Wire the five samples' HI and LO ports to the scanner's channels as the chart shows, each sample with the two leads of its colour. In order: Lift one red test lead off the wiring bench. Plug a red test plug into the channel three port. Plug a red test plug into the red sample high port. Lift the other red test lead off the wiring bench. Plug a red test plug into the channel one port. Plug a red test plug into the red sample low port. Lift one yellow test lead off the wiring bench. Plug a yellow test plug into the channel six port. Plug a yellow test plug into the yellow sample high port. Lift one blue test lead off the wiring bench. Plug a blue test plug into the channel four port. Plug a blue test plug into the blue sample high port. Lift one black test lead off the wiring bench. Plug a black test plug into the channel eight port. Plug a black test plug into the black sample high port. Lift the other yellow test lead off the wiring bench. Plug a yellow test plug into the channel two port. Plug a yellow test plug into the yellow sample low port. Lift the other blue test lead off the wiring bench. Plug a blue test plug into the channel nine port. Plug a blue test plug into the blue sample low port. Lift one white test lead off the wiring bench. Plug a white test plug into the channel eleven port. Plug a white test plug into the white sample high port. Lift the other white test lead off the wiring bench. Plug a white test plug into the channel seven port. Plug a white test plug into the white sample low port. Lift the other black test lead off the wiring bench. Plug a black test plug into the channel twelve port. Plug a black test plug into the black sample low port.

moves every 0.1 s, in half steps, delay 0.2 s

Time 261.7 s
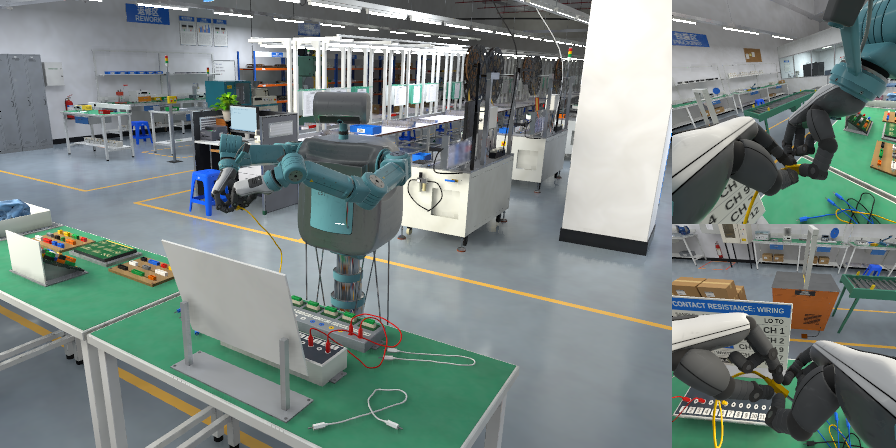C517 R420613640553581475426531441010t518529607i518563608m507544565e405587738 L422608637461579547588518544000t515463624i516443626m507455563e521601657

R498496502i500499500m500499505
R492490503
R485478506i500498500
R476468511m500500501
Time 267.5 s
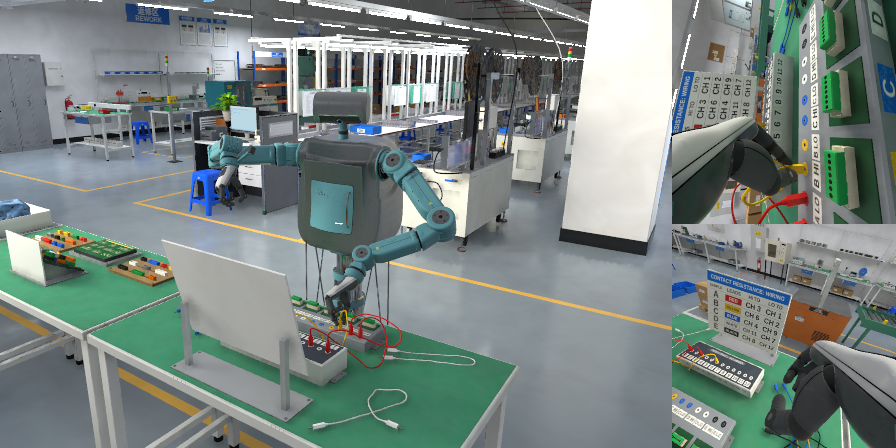C517 R414619679544588484442514420011t518528607i517565607m507543574e381593773 L499698627513582444595506532000t514462623i516442626m507455563e583631668

L511532505
L513530506t506469484i508536480
L512526503
L506512501e497496496
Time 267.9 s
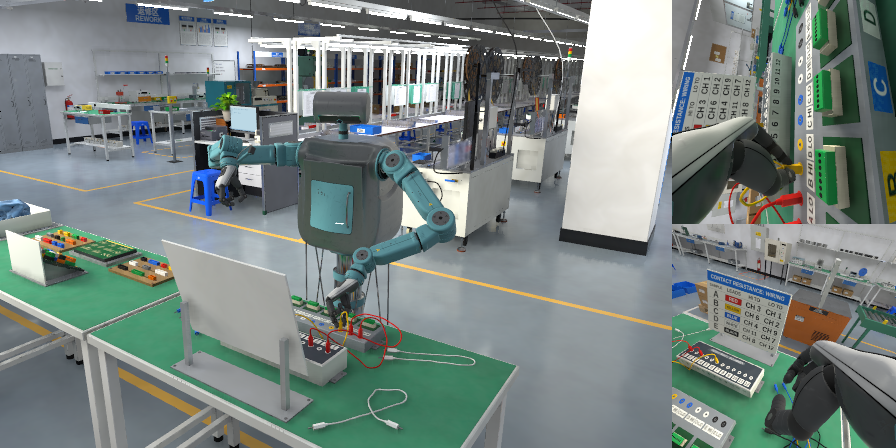C517 R414619679544588484442514420011t518528607i517565607m507543574e381593773 L500700628513581443595507532000t512460623i515441627m507455563e583632669

L502500498e497490492
L502500498
hold
hold
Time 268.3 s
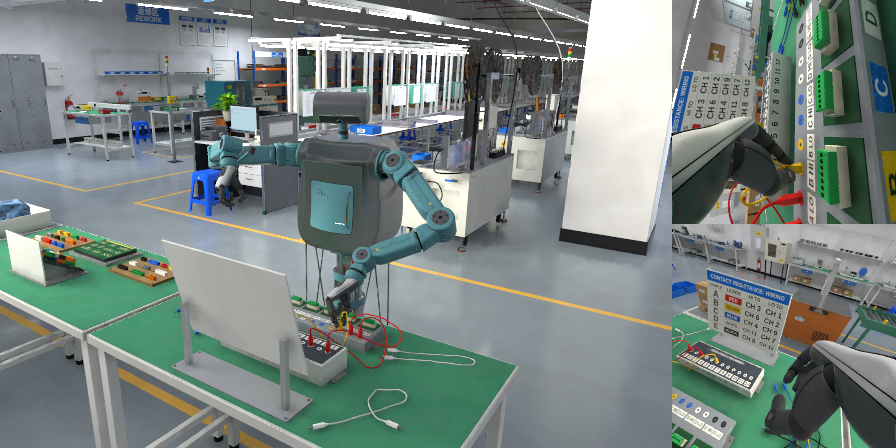C517 R414619679544588484442514420011t518528607i517565607m507543574e381593773 L500700628513582444595506532000t512460623i515441627m507455563e583631668

Lt503484494i504520493
Lt499500500i500501500
Lt500501500i499499500
Lt500502500i499499500
Lt500502500i499499499
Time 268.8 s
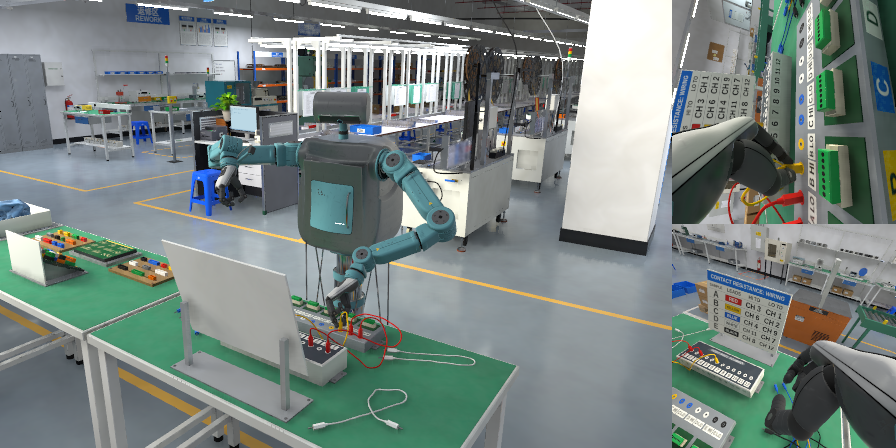C517 R414619679544588484442514420011t518528607i517565608m507543574e381593772 L500700627514582445595506532000t513461623i517440627m507455563e582631668

Lt501503500i500499499
Lt501509500i499494498m500501504
Lt502509501i500492498
Lt502508501i500494499m500501508
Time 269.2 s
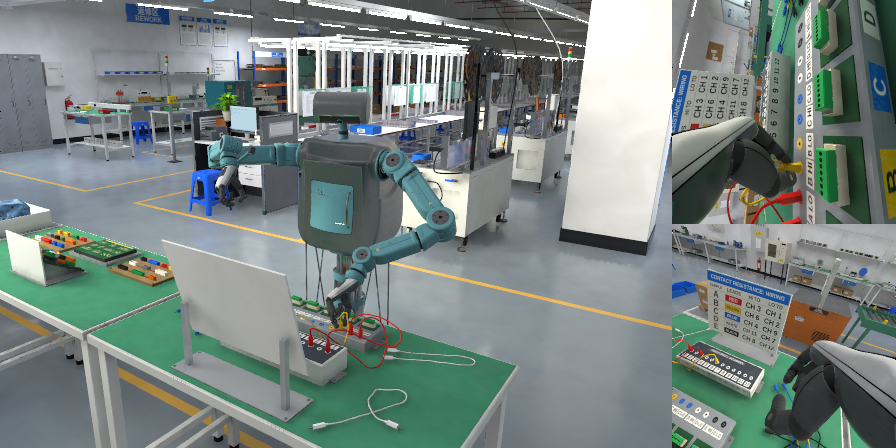C517 R414619679544588484442514420011t518528607i517565607m507543574e381593772 L500700628514582445595505532003t512464623i515437627m507455563e582631668

Li500499500m500500505
R500500500500496502500 L498492502m500500506
R498500502499490506500 L497482506i500502500m500501503
R494502503499484510500 L497470510m500500502
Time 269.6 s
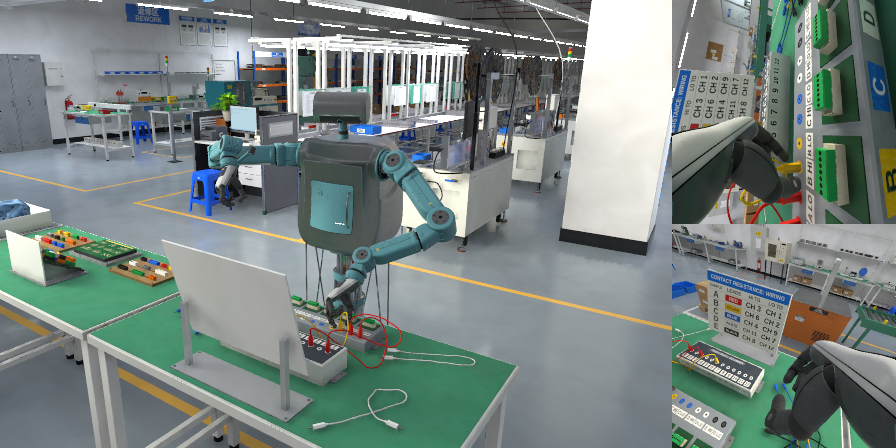C517 R414619679544588484442514420011t518528607i517565607m507543574e381593773 L500700628514582445595505532015t515473624i515430625m507457570e582631668

R489504507499478512500 L498460514i500501500m500500502
R482508512499476512500 L499454524
R478510517498476514500 L505450539
R471512521498474514500 L505444555
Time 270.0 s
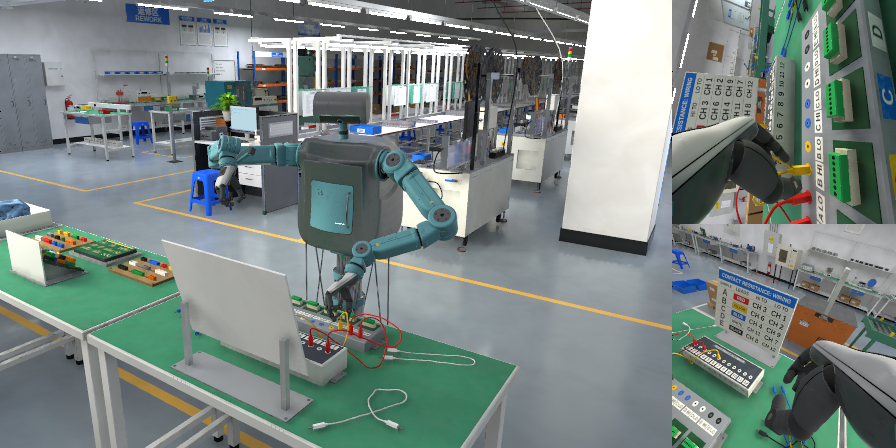C517 R412619679540591488450510414011t518528607i517565607m507543574e381593773 L500694629514582445595505532015t515473624i515432625m507457573e584629667

R467514524498474514500 L498434566500502500500
R463516526498476514500 L484424567500504498500
R460516527499476512500 L470420561500506498500e474492483
R458518529499476512500 L457420555500506498500e453498476
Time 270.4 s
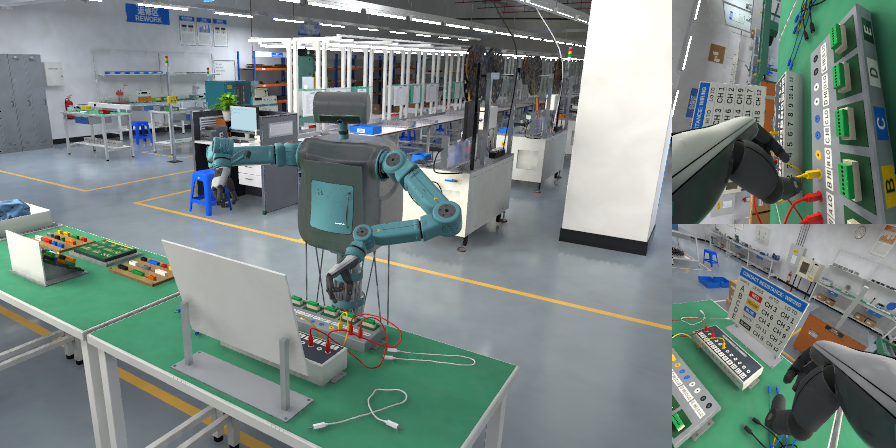C517 R406622684532594493466505406011t518528607i517565607m507543574e380595778 L500682640514582445595505531014t515474624i515432625m507457574e587626667

R456518531498476514500 L448420546500506498500
R458518531498476514500 L439420537500504496500
R458518531498476514500 L434422530500504496500
R460518529498476514500 L427424523500504498500
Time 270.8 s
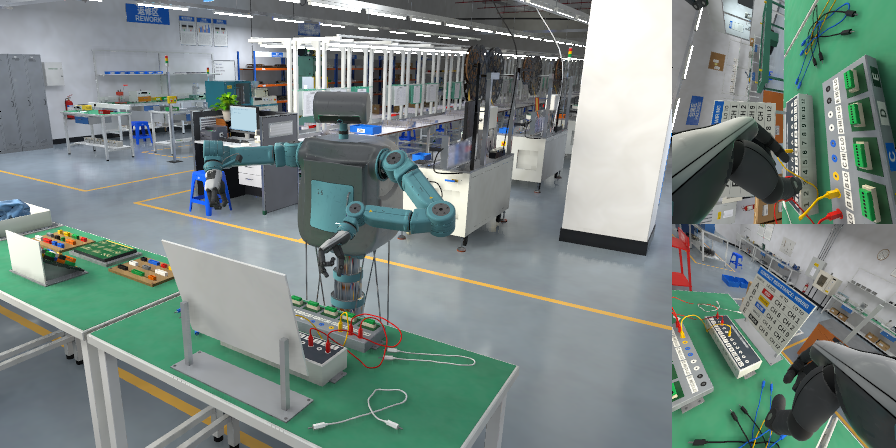C517 R397625690524597497483501401011t518528607i517565607m507543574e379597785 L492665652512582444596504527014t515474624i515432625m507457574e579625663

R462516528498474514500 L424428515500504498500
R467514524501474512500 L420430508500504498500
R471512521501476512500 L417432502500506498500
R478512517498476514500 L416434496500506500500e410462491
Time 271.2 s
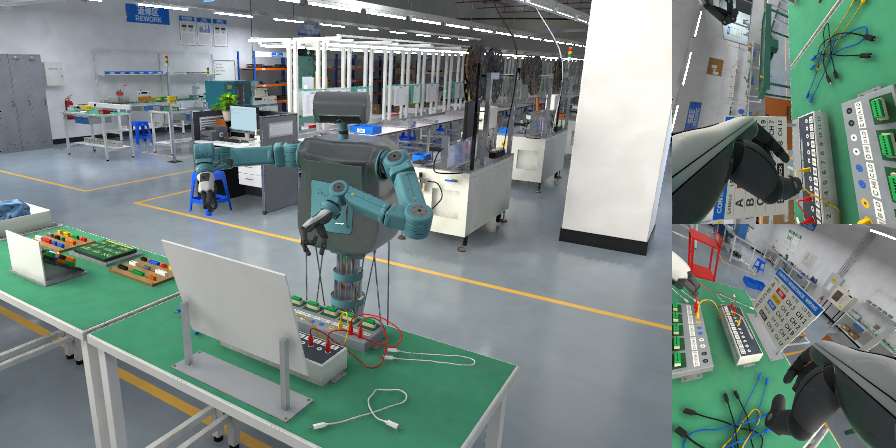C517 R389629696514599499501499400011t518528607i517565608m507543574e378598791 L477649657512582444597502524014t515474624i515432625m507457574e558625657

R482508514498476514500e499496508 L414436492500506500500
R489504509499478512500 L423446489498506498500
R496502503499482510500 L439460487498508498500
R498502502499490506500 L463476489500506500500
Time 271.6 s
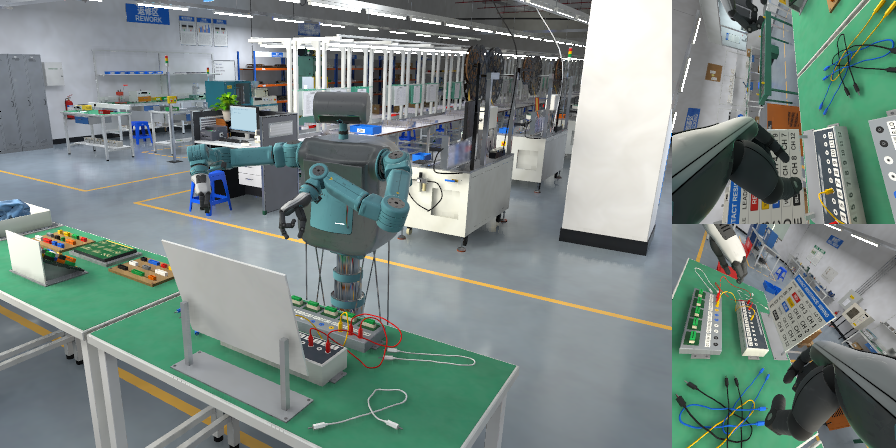C517 R383631700505600500519499402011t518528607i517565607m507543574e378599793 L459635656511582444598501521014t515474624i515432625m507457574e538618656

R500500500500496502500 L485490494
hold
hold
hold
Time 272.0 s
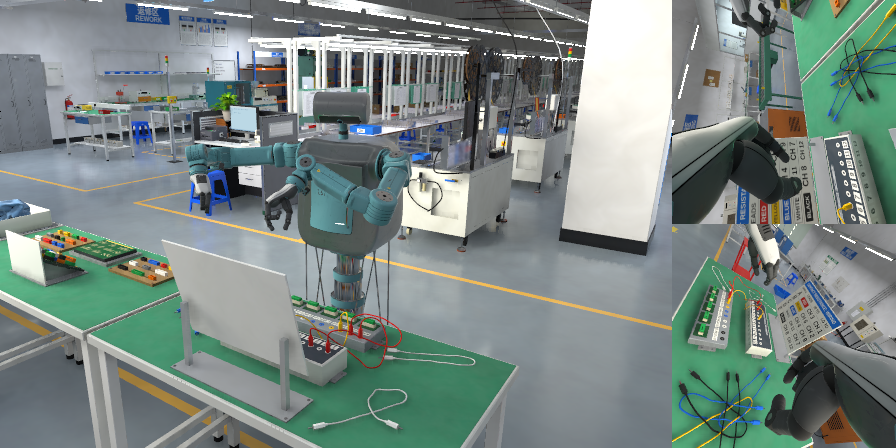C517 R382632701500600500527500404011t518528607i517565608m507543574e378599793 L450629654510582443599500517014t515474624i515432625m507457574e531614656

hold
hold
L502500500
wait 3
B500498502
B498493507
B496485514
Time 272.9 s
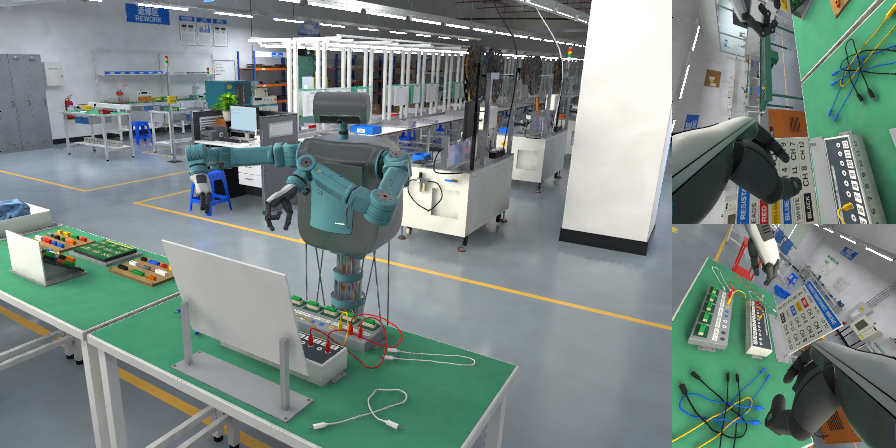C517 R382632701500600500528500404011t518528607i517565607m507543574e378599793 L450629654509582443599500517014t515474624i515432625m507457574e531614656

L498500502 B494477521
B492469528
B491461535
B490455541
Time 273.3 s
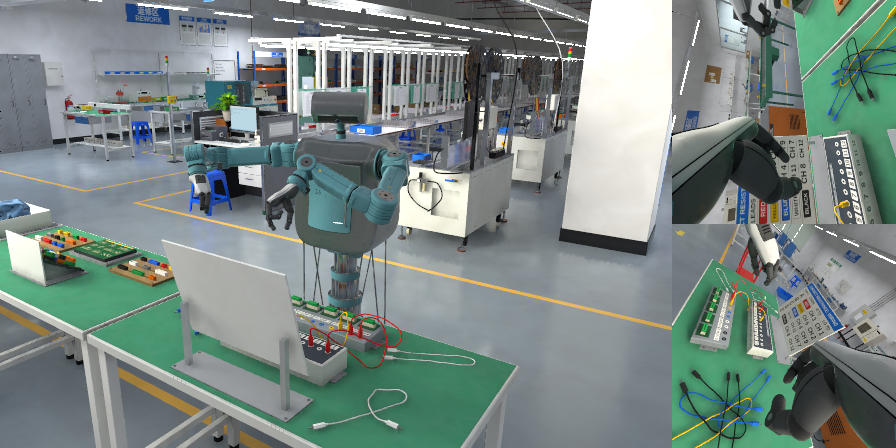C517 R382632700500600500530500405011t518528607i517565607m507543574e373599792 L451630656511582444598500520014t515474624i515432625m507457574e531614662

B488449546
B487444551
B487440555
B487437558
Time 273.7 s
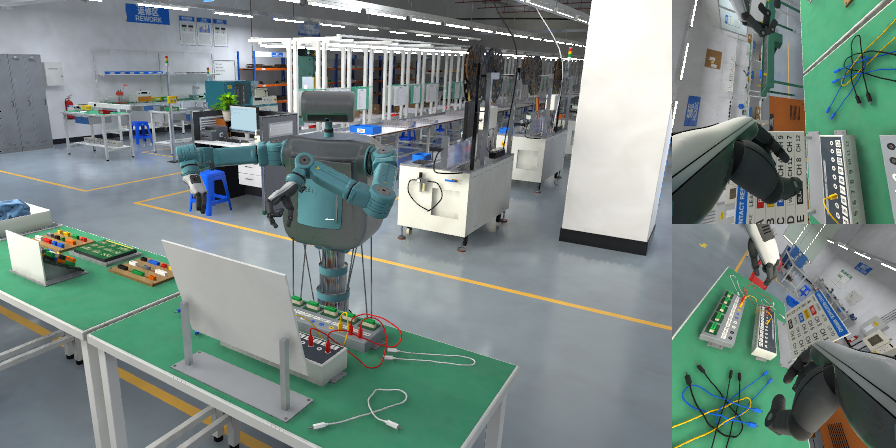C517 R377632700500600500543500410011t518528607i517565608m507543574e358599790 L452630665518582446595500532014t515474624i515432625m507457574e531614680

B486434560
B486432561
B486432562
B486433562
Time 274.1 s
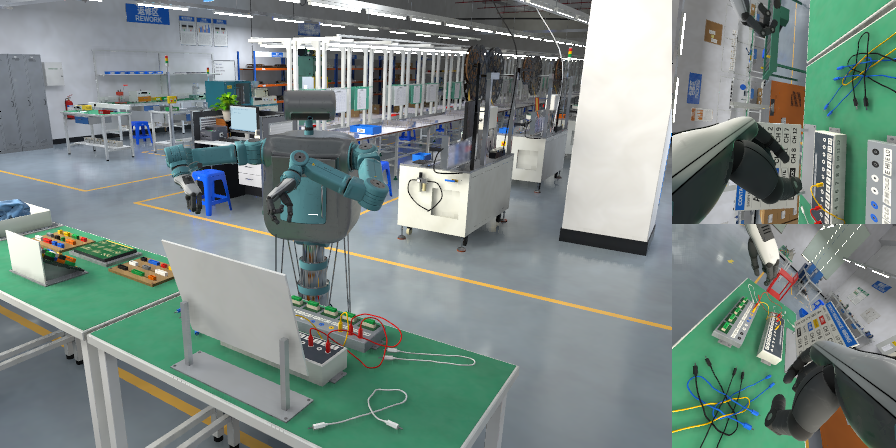C517 R372632698500600500556500417011t518528607i517565607m507543574e337599783 L452630675526582449589500546014t515474624i515432625m507457574e527614705

B486434561
B486436558
B487439555
B488444552
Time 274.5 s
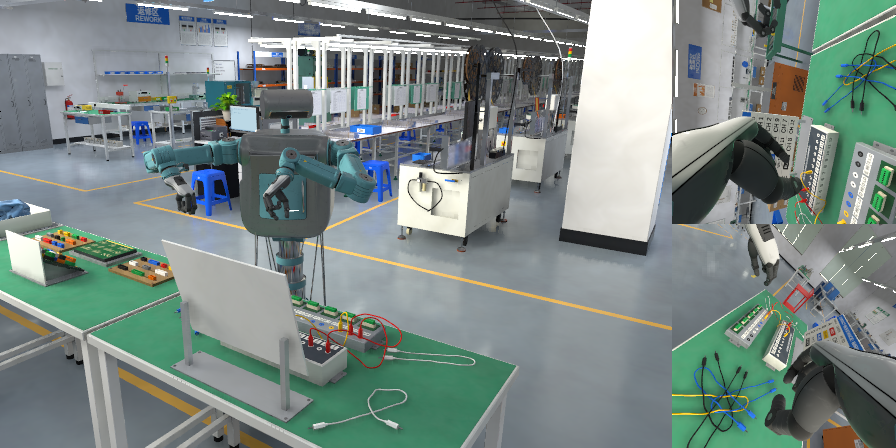C517 R366632695500600500572500431011t518528607i517565607m507543574e316599772 L449630689537582456577500564014t515474624i515432625m507457574e517614731

B488449547
B489454541
B491461536
B493468530
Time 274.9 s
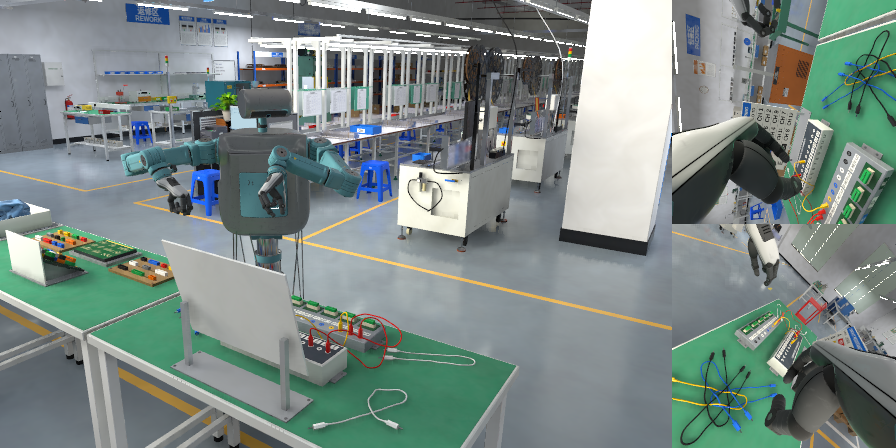C517 R362632692500600500581500442011t518528607i517565607m507543574e300599760 L445630697543582461567500574014t515474624i515432625m507457574e505614751

B494476523
B495483515
B497491508
hold
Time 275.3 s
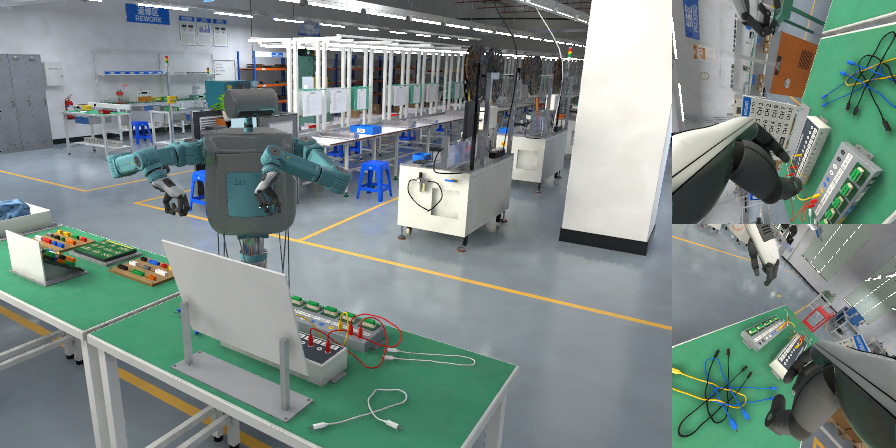C517 R360632689500600500587500451011t518528607i517565607m507543574e292599751 L441630703546582466559500581014t515474624i515432625m507457574e497614762

hold
hold
hold
hold
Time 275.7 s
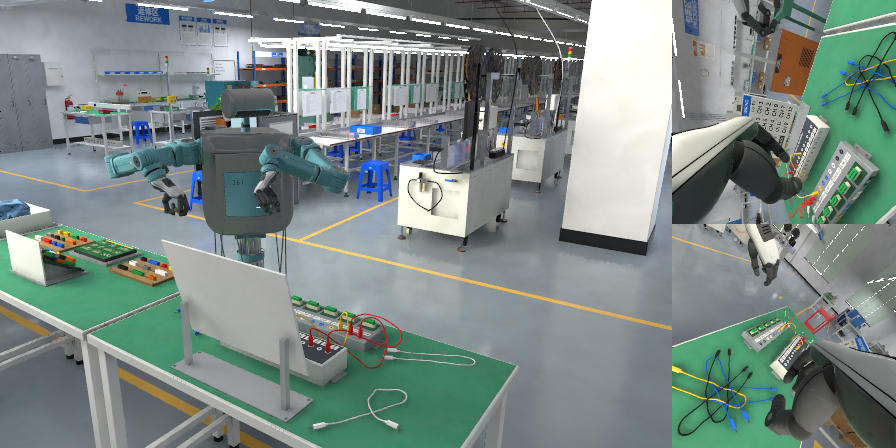C517 R360632688500600500588500452011t518528607i517565607m507543574e291599750 L441630705547582467557500582014t515474624i515432625m507457574e496614764

R500504500e502512498 L500504500
R502518498e505538495 L502518498e492532499
R500536498e507562493 L500534498e488560497
R500550498e507576493 L498548498e489574495
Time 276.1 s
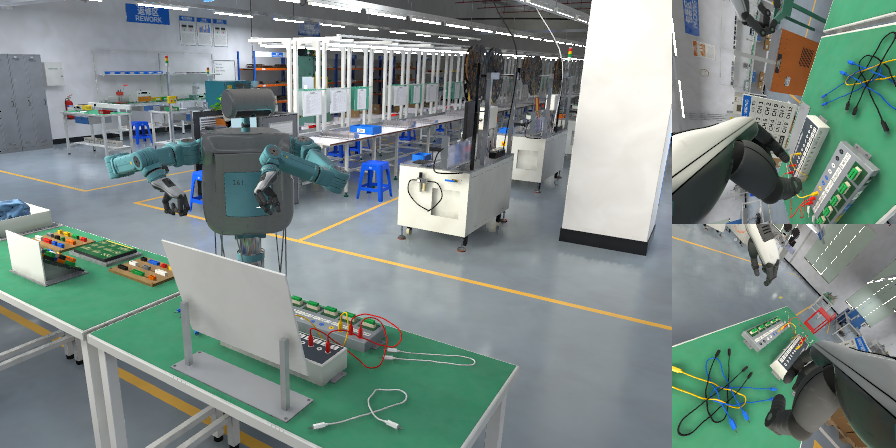C517 R359632689500600500588500452011t518528607i517565608m507543574e291599750 L441630705547582467557500582014t515474624i515432625m507457574e496614764

R500554500e505576493 L498554498e491574495
R500550500e505570493 L500552500e493568495
R500544500e505564493 L502544500500500500500e493560493
R500542500e503560492 L500540500e493558491
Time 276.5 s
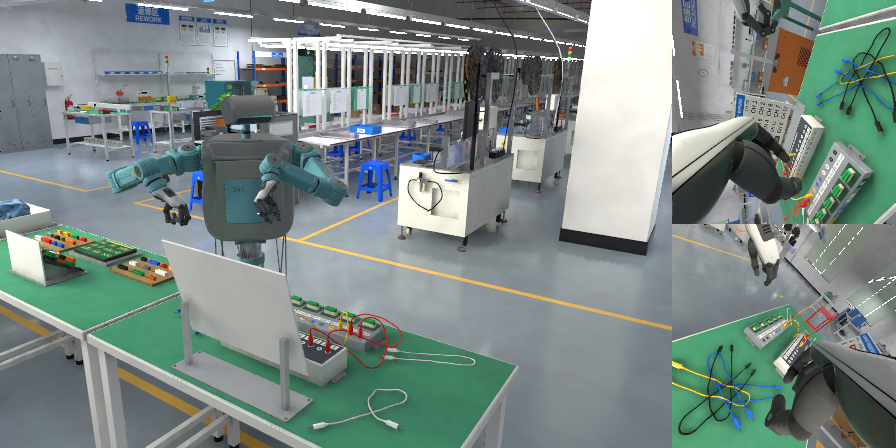C517 R360642688500600500588500452011t518528607i517565607m507543574e292614749 L441639704547582467557500582014t515474624i515432625m507457574e494628763

R500542500e503560492 L500542500e491560491
R500540500e505560491 L500540500e489560491
R500530502e505558489 L500530502e487556488
R500516502e507546491 L500516502e487540488
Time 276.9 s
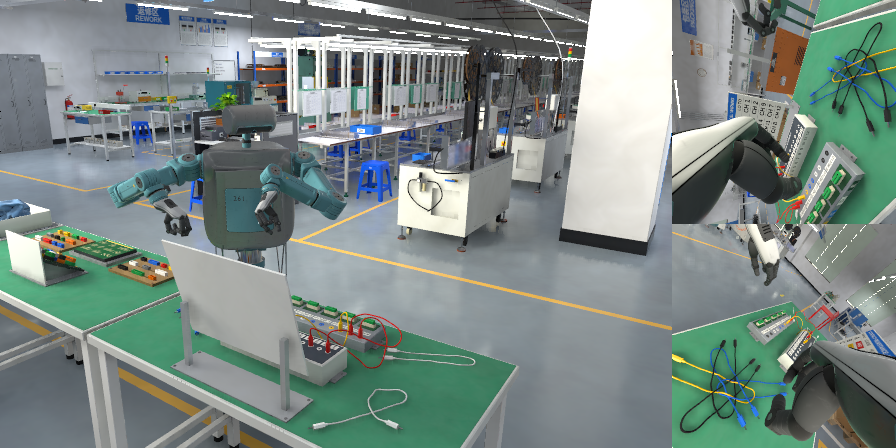C517 R359651688500600500588500452011t518528607i517565607m507543574e293627747 L441649704547582467557500582014t515474624i515432625m507457574e492641761

Re507522495 Le491520493
R500498502
L500500502
hold
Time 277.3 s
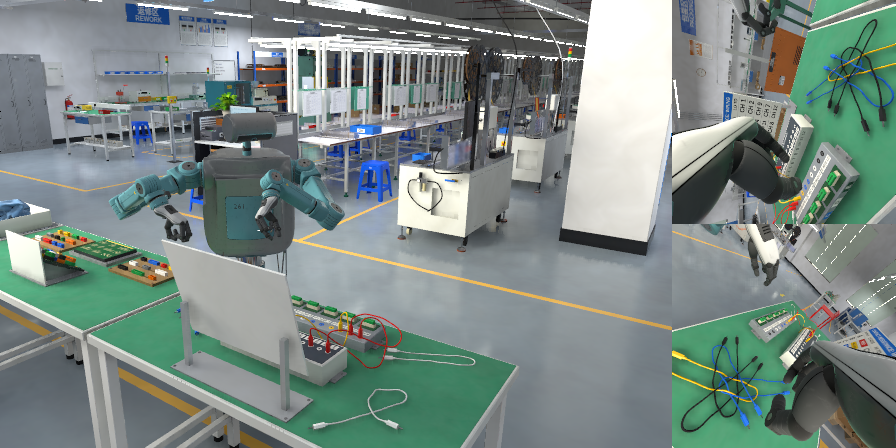C517 R359655688500600500588500452011t518528607i517565608m507543574e294637746 L441653704547582467557500582014t515474624i515432625m507457574e490650759

hold
R502526482500504500500 L502500480
R506552465500508500500 L505496460
R508574451500508500500 L514490451
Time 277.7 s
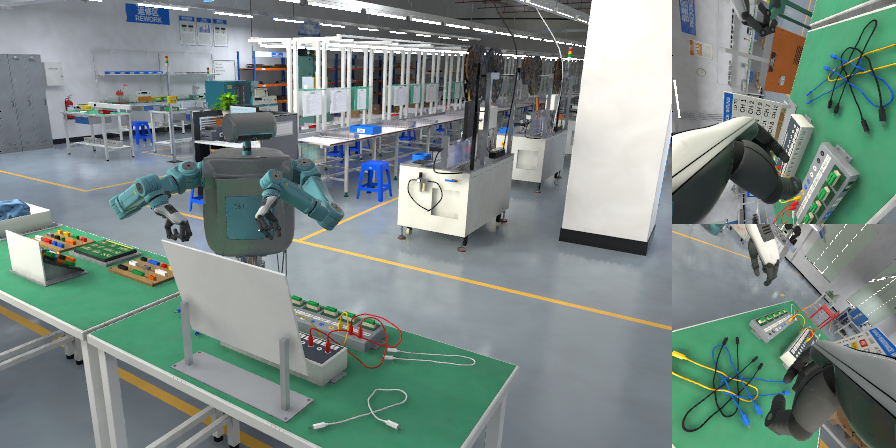C517 R359655689500600500588500452011t518528607i517565608m507543574e294636746 L441653705547582467557500582014t515474624i515432625m507457574e490650760

R507582444500508500500 L525486461
R507588442500506502500 L528486499
R507590442498506502500 L527488540
R507592442498506500500 L520494551
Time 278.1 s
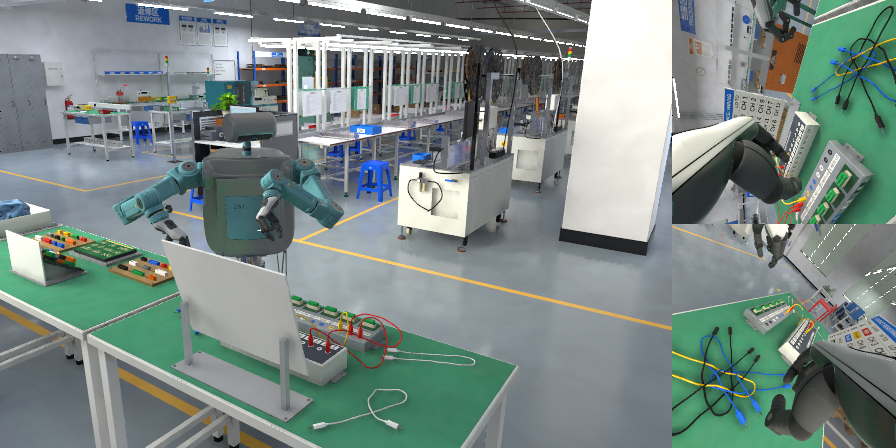C517 R361668679500600501585500448011t518528607i517565608m507543574e298642744 L444651696547582468557500582014t515474624i515432625m507457574e490647758

R505594446498506500500 L513496540
R504596450498508500500 L506498521
R505596458498508502500
R503580472
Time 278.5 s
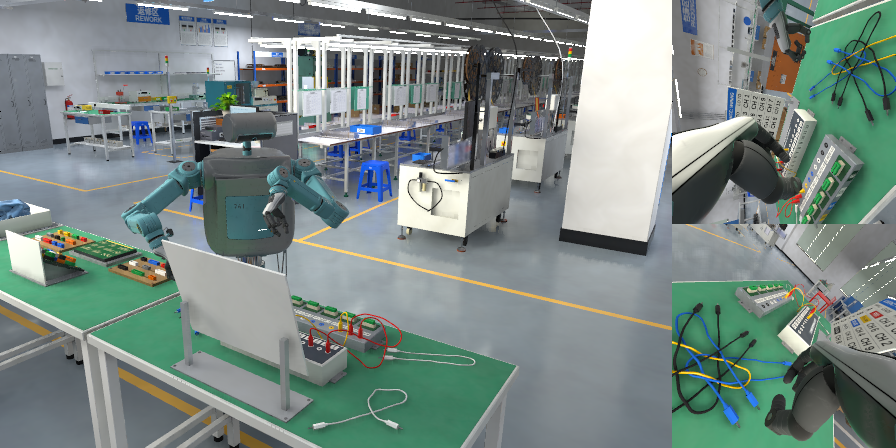C517 R362687668500600501583500444011t518528607i517565608m507543574e307648741 L448649704547582467557501582014t515474624i515432625m507457574e495648761

R502560486
R500532496
R500512500
R500500498500502500500
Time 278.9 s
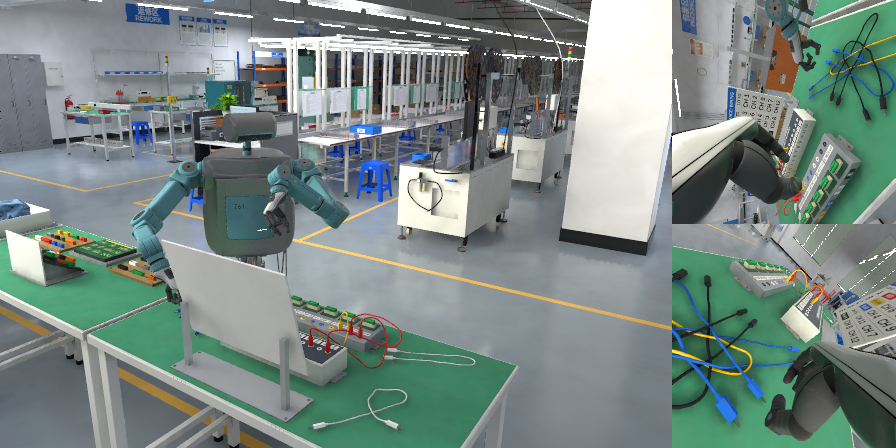C517 R363703662500600501581501442011t518528607i517565608m507543574e315653739 L448649705547582467557500582014t515474624i515432625m507457574e495648761

hold
R500500500
hold
hold
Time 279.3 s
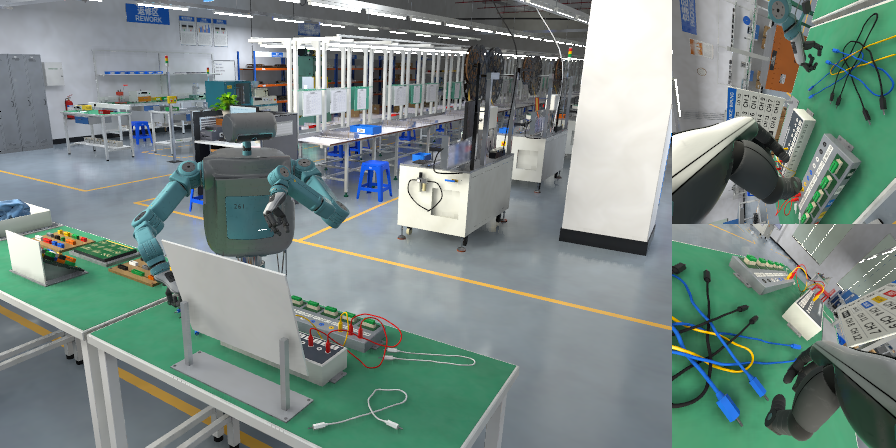C517 R363706661500600500581501441011t518528607i517565608m507543574e316654739 L448649705547582467557500582014t515474624i515432625m507457574e495648761

hold
R508520513
R515538522
R512542520500498500500
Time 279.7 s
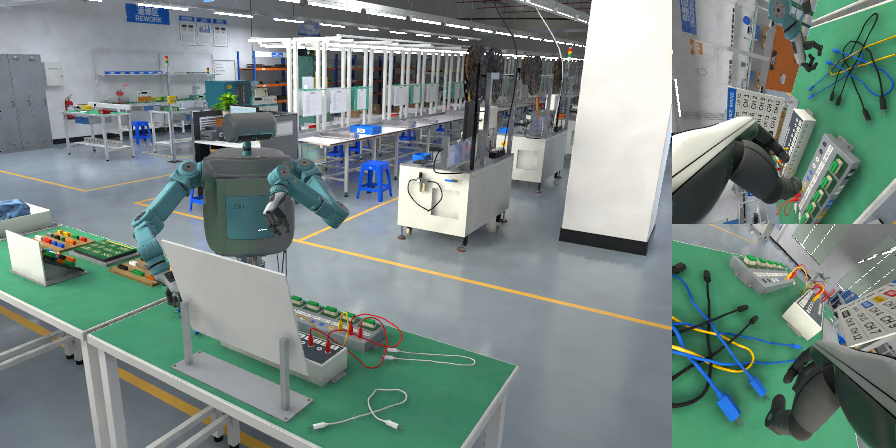C517 R363706661500600500581501441011t518528607i517565608m507543574e316654739 L448649705547582467557500582014t515474624i515432625m507457574e495648761

R505532507
R500524502
R500516500
R500508500
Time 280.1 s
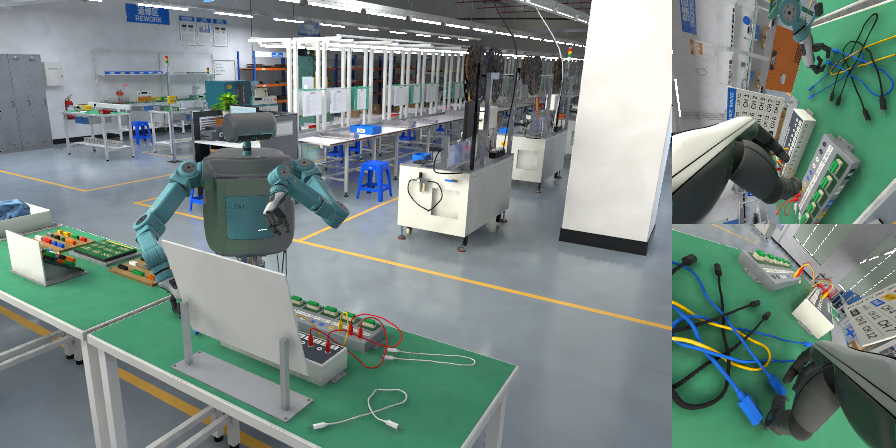C517 R365714665500600500581501442011t518528607i517565608m507543574e316657741 L448649705547582467557500582014t515474624i515432625m507457574e495648761

hold
hold
hold
hold
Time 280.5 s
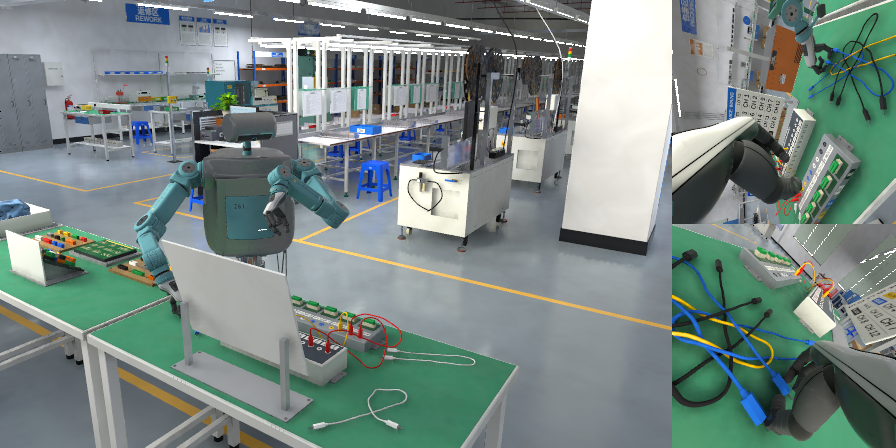C517 R365715665500600500581500442011t518528607i517565608m507543574e317658742 L448649705547582467557500582014t515474624i515432625m507457574e495648761

hold
R502500500
hold
hold
